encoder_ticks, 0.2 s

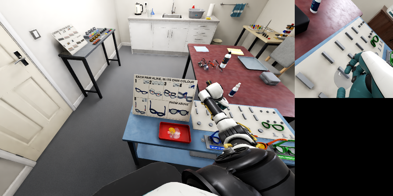R joints 12 46 63 9 -85 95, 335 -689 66, 2 1 -100, -34 -94 -2, 20, tips 17 22 107, 17 70 108, 6 45 64, -10 43 57, -22 41 52. Torso joints 462. Base. Head -23 47. Camera 65 -38 714, 63 -26 -73, -39 -92 0
2188,2570,2769,2146,1084,3133,20,17,22,107,17,70,108,6,45,64,-10,43,57,-22,41,52,462,0,0,2048,1787,2584

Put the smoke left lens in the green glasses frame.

2192,2569,2764,2144,1097,3124,5,17,25,105,18,64,107,6,45,64,-10,43,57,-21,41,53,462,0,0,2048,1787,2584
